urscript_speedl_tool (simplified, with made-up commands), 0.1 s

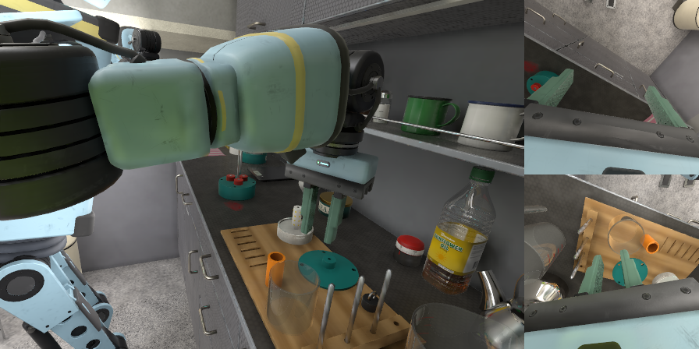R 100 199 356, 0 100 1, -81 -1 59, 27. L -384 115 978, 0 100 0, -66 0 75, 110. Base. Camera 402, 3 32 95, 100 -8 0

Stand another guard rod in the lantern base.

right: speedl(in_tool([0.111, -0.135, 0.031, 0.00, 0.00, 0.00]), a=5)
right: rq_move(193)
left: speedl(in_tool([0.000, 0.000, 0.000, 0.00, 0.00, 0.00]), a=5)
left: rq_move(0)
set_base([0.000, 0.000, 0.00])
